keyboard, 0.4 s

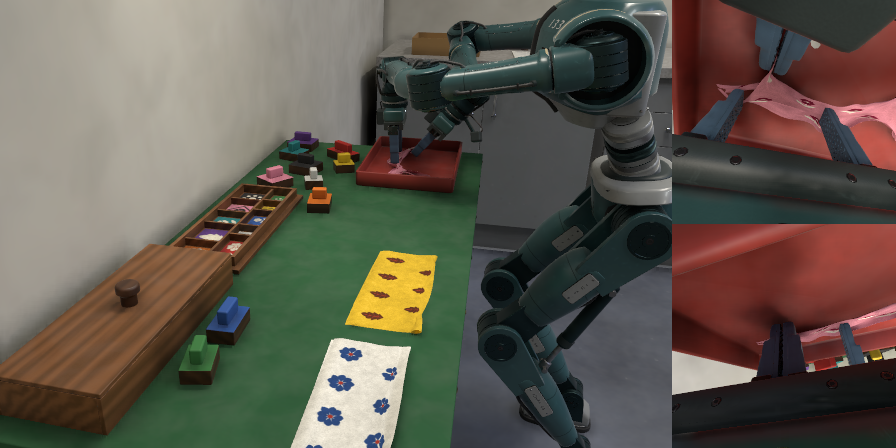R 209 467 1555, -60 78 18, -29 0 -96, 2. L 155 471 1547, 7 100 -1, -18 0 -98, 84. Base. Camera 490, 0 40 92, 100 0 0

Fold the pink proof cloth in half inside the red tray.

R> d1 x2
